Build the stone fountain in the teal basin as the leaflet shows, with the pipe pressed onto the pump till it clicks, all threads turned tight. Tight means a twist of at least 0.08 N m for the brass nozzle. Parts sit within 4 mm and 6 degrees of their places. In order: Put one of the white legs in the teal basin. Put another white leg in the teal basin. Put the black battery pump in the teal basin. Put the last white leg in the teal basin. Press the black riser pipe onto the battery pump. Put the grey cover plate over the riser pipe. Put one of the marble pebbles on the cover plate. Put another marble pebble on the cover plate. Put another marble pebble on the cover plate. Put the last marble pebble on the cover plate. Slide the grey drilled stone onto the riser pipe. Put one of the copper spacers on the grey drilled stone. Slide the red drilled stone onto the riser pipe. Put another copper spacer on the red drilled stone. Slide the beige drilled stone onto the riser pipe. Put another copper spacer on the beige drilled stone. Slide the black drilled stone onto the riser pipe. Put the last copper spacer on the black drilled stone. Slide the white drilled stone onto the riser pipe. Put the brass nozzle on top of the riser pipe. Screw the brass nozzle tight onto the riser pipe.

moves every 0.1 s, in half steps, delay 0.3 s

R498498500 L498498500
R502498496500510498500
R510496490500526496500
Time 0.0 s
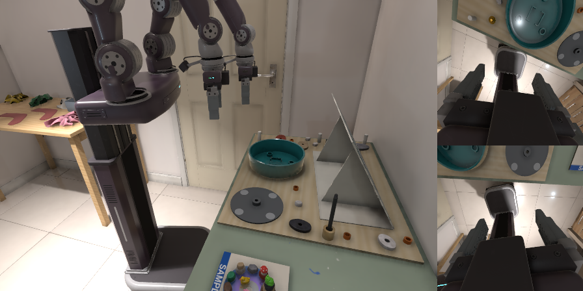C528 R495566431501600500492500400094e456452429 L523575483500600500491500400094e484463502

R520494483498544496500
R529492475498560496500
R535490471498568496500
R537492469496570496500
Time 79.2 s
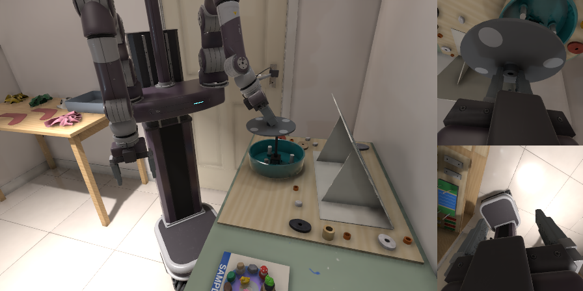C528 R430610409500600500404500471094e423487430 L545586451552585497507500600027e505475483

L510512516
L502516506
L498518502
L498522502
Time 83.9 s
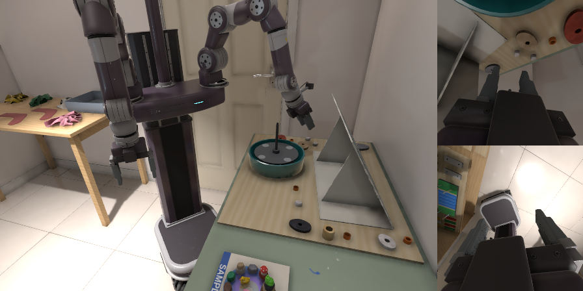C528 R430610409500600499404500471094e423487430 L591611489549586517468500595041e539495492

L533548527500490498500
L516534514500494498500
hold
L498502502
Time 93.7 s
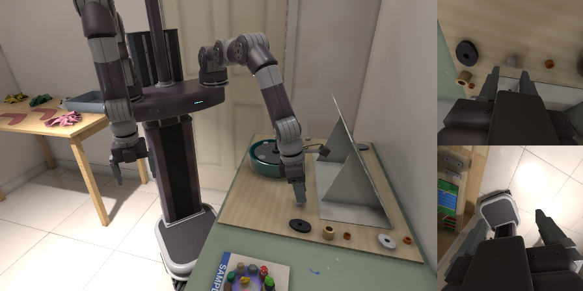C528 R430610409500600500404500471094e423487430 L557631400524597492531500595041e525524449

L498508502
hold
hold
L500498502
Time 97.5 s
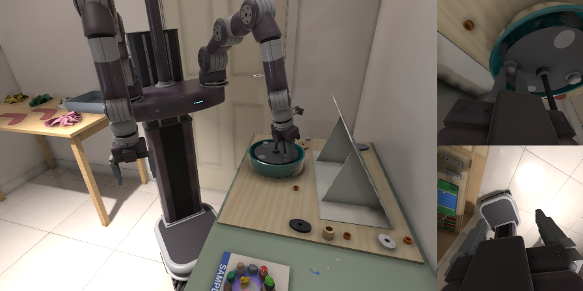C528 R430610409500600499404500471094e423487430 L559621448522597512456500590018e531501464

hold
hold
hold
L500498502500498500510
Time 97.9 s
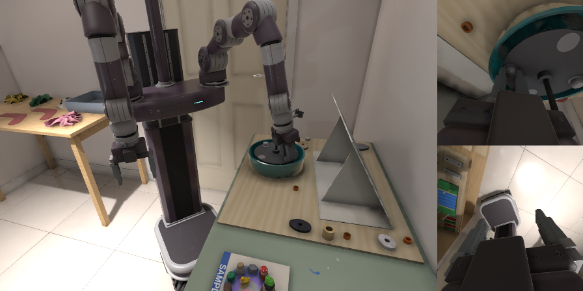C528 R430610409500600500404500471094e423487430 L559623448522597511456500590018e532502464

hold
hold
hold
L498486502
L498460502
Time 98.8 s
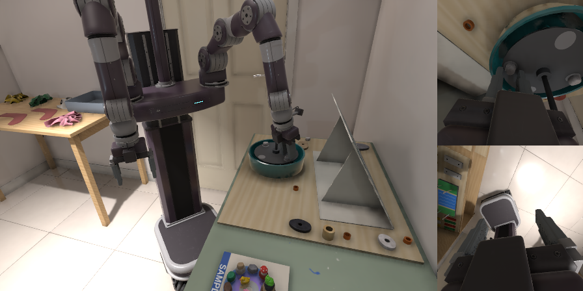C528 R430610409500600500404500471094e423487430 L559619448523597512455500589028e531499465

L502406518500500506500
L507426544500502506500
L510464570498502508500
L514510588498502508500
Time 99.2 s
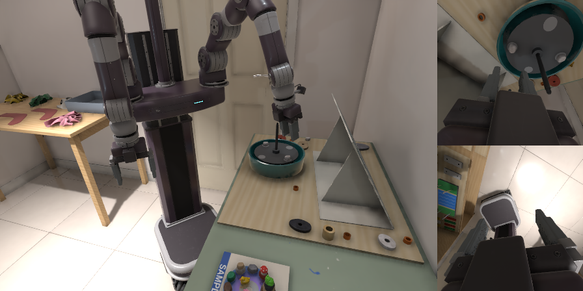C528 R430610409500600500404500471094e423487430 L559598448522597510456501590041e525484474

L516538594498502508500
L516546594498502508500
L518546592498502506500
L522546593498502506500
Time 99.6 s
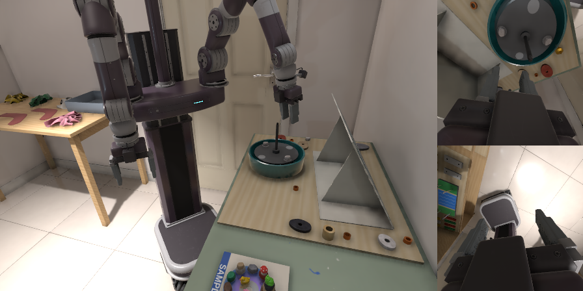C528 R429610409500600500404500471094e423487430 L562590461517598507457501591041e526476486

L534548589498502506500
L550546577498502506500
L564544570498502506500
L570542564498502506500
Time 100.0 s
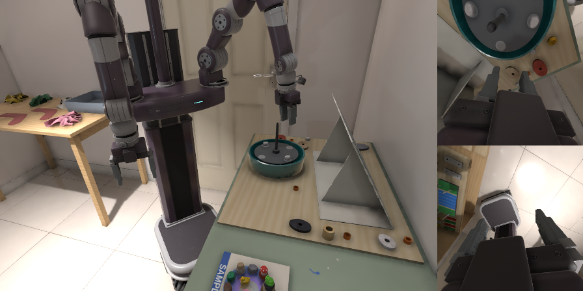C528 R430610409500600500404500471094e423487430 L566601481511599505459500591041e537479494

L574542562498502504500
L577542560498502504500
L575542558498502504500
L569546556498502504500
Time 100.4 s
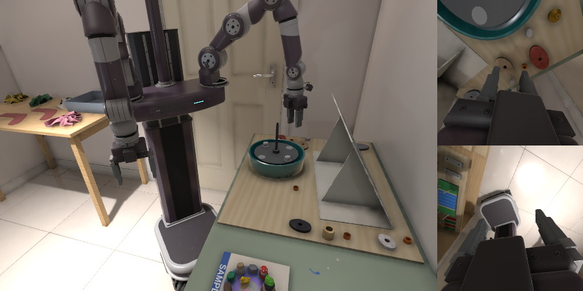C528 R430610409500600500404500471094e423487430 L579611496506600502460500592041e552489503

L555546545500502504500
L533544529500502502500
L516532512
L504514504
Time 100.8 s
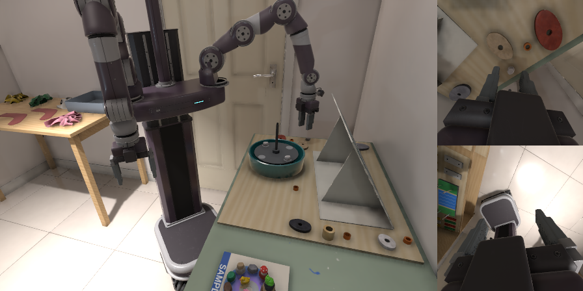C528 R430610409500600499404500471094e423487430 L595621509501600500462500592041e563502513

hold
hold
hold
hold
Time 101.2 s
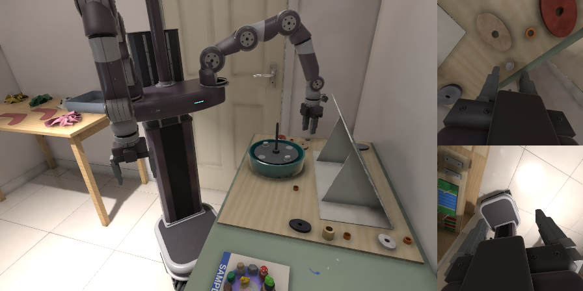C528 R430610409500600499404500471094e423487430 L600629513499600500463500593041e567510516

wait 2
L498496500
hold
L498498500
hold
L498502500
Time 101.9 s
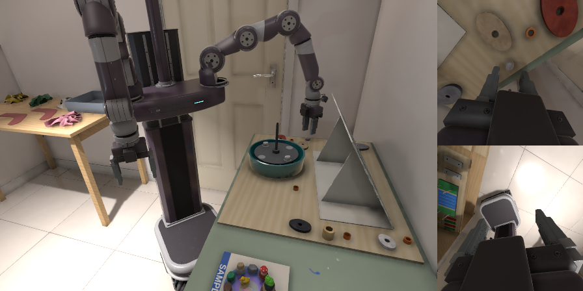C528 R430610409500600499404500471094e423487430 L600629512500600500463500593041e567510516

L498520500
L496540500
L496544500
L498536502
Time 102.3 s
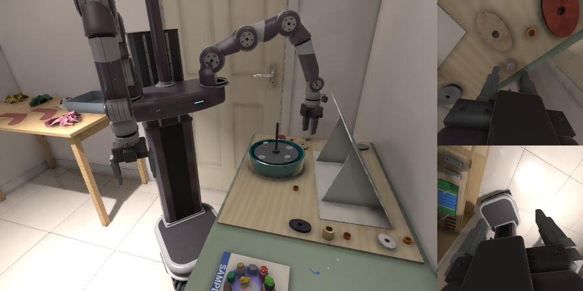C528 R430610409500600499404500471094e423487430 L601630512500600500463500593041e567510516

L500520502
hold
L498498500
L498498500500502500460
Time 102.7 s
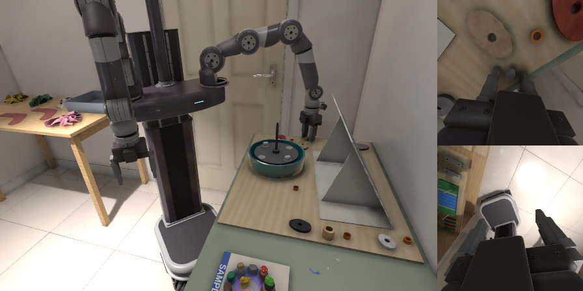C528 R430610409500600499404500471094e423487430 L600639512499600500463500593041e570518515

hold
hold
hold
hold
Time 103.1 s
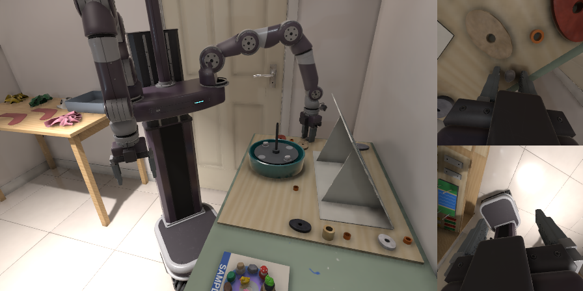C528 R430610409500600499404500471094e423487430 L600639512500600500463500593023e570519515

hold
L496474500500498500500
L494452498500492500500
L481448480500470500500
L463450457498448500500
L451458443498438500500
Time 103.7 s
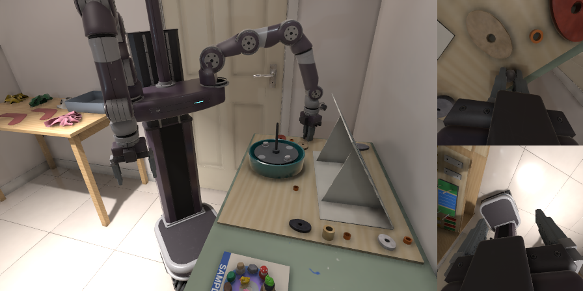C528 R430610409500600499404500471094e423487430 L600637512500600500463500593018e569517515

L448466437500432502500
L446470437500432502500
L446472437498432502500
L444474435498430502500
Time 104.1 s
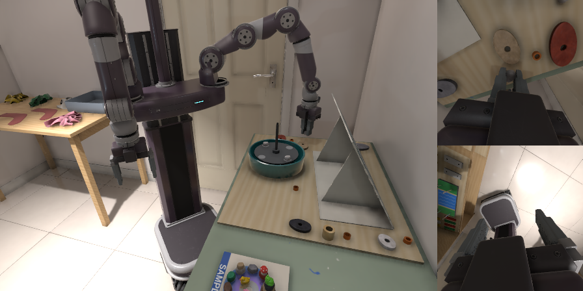C528 R430610409500600499404500471094e423487430 L594627504501600499434501575018e565506510

L446476435500430500500
L446478435500432502500
L446480437498432502500
L448486439498432500500
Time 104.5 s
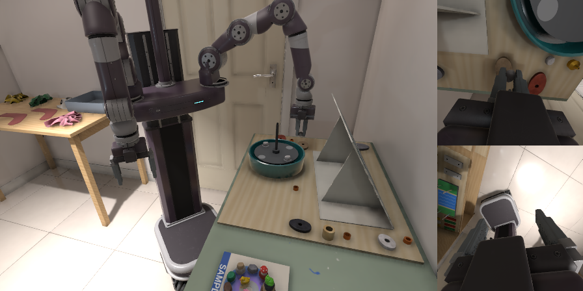C528 R430610409500600499404500471094e423487430 L582621490500600500405501532018e558499499

L453494443498436500500
L465506459498452502500
L477516475498468502500
L488514490500484502500
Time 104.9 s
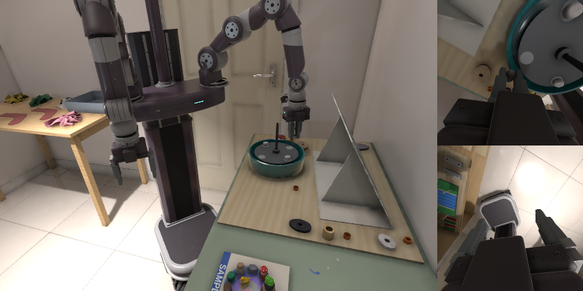C528 R430610409500600499404500471094e423487430 L571617477501600500402501481018e550494489

L496504498500494500500
hold
hold
L500506500
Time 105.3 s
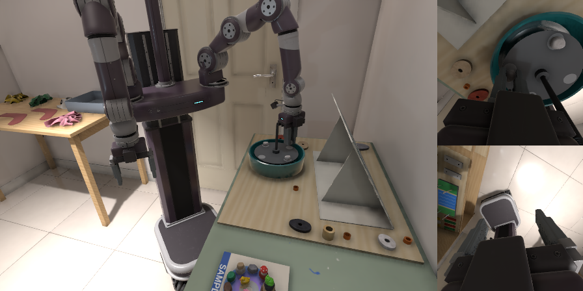C528 R430610409500600500404500471094e423487430 L566620470500600500410500456018e548496484

L500516500
L498516502
L500510502
L500506502
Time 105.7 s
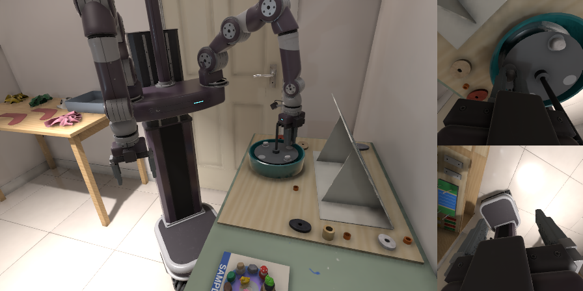C528 R430610409500600499404500471094e423487430 L566620470500600500411500455018e548497483

hold
L498500500
hold
hold
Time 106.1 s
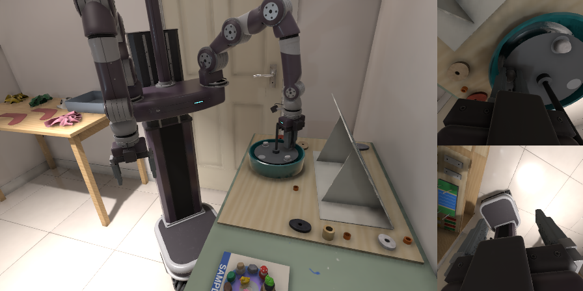C528 R430610409500600500404500471094e423487430 L566624470500600500410500455018e549499483

L498498502
hold
hold
L498498502500500500510
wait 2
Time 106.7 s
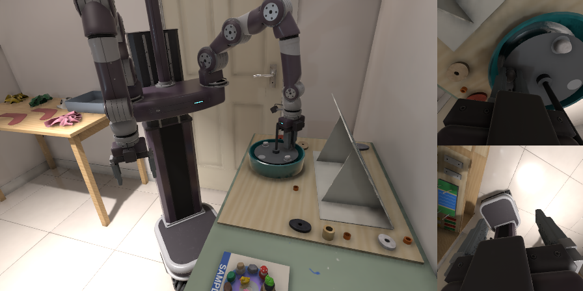C528 R430610409500600500404500471094e423487430 L566624470500600500410500455018e549499483

hold
L500484500500502500500
L500460500500504500500
L494446518500520500514
L485446546500546500500
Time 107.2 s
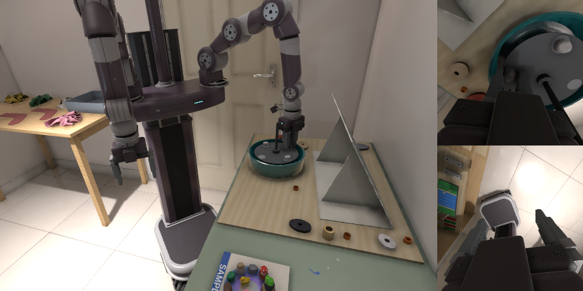C528 R430610409500600500404500471094e423487430 L566624470500600500410500455028e549499483

L480454568500562500500
L478462579500570500500
L478484579500572502500
L478512573502570500500
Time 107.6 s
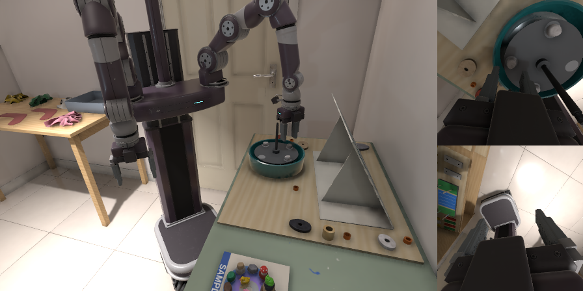C528 R430610409500600500404500471094e423487430 L565614475500600500404500472042e546490488

L483544560502562500500
L487574542502550500500
L493580524500536500500
L496566510500522500500
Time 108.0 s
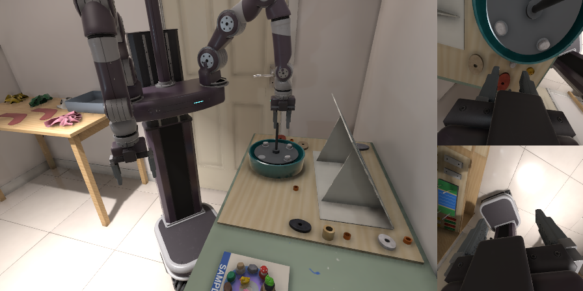C528 R430610409500600500404500471094e423487430 L561611491500600499403500524042e546485498

L498540504500510500500
L496516502
hold
hold
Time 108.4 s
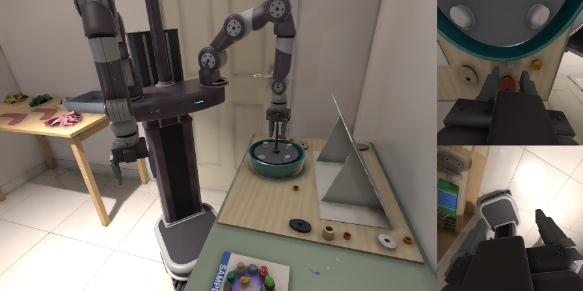C528 R430610409500600500404500471094e423487430 L559626497499600500414500551042e556499499

hold
L498522502500502498500
L500544502500504498500
L500544502500504500500
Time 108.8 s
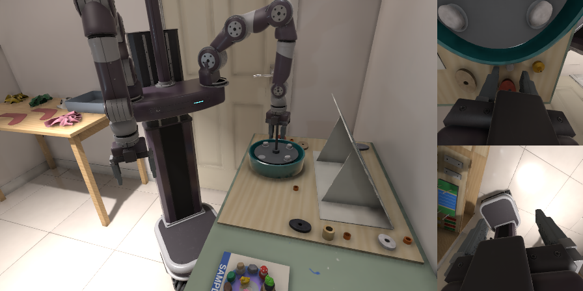C528 R430610409500600499404500471094e423487430 L559628497499600500415500552042e557501499

L498536500
L498520500
L498508502
hold
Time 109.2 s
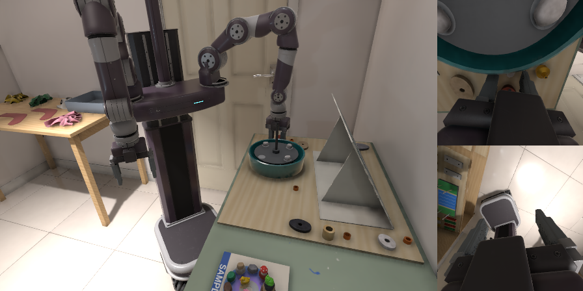C528 R430610409500600500404500471094e423487430 L559636497500600500416500554042e560508497

hold
hold
L498498500500500500460
hold
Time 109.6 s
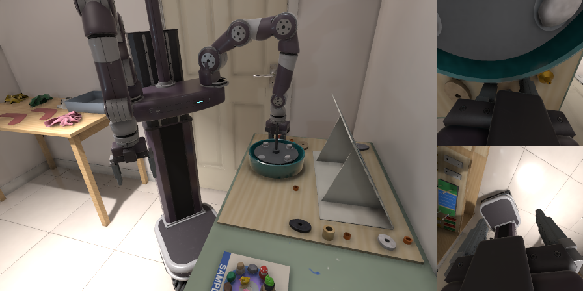C528 R430610409500600499404500471094e423487430 L559639497500600500416500554042e561512497

hold
hold
hold
hold
